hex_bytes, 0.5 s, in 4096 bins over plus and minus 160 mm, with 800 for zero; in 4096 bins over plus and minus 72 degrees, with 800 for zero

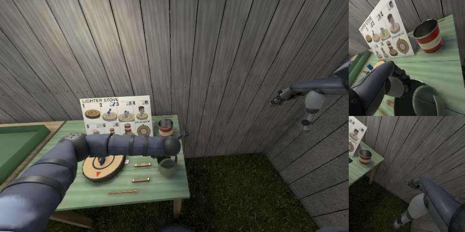R 347 229 273, 0 100 0, -9 0 100, 96, tips 15 -12 123, 21 106 124, 4 106 125, -13 107 122, -28 104 102. L -74 565 339, -1 100 0, 69 0 -73, 0, tips 15 -40 123, 21 -51 125, 3 -50 125, -13 -47 122, -27 -49 109. Base. Camera 649, 0 65 76, 100 0 0

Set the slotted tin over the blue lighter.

8008008008008008000008008008008008008008008008008008008008008008006756B756B8037FBA4AFFF800800800800800800800800800800800800800800800800800800
